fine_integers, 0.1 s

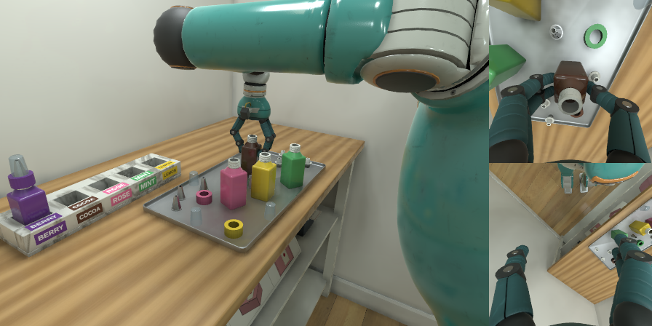R 293 -84 1162, 0 0 -100, 0 100 0, 126, tips 0 -75 146, 12 74 147, -12 74 147. L 496 255 878, 1 1 -100, 65 76 1, 40, tips 0 29 145, 12 -29 146, -12 -29 146. Base. Camera -246 528 1170, 87 -30 -39, -31 -95 3
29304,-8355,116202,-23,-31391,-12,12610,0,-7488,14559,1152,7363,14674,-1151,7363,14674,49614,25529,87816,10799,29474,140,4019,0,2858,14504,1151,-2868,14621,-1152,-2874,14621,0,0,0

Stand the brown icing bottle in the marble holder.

29262,-8380,116199,-23,-31393,-13,12610,0,-7487,14560,1151,7360,14675,-1152,7360,14675,49485,26025,89814,10797,29461,142,2505,0,1305,14066,1151,-1622,14332,-1152,-1629,14332,1,0,0
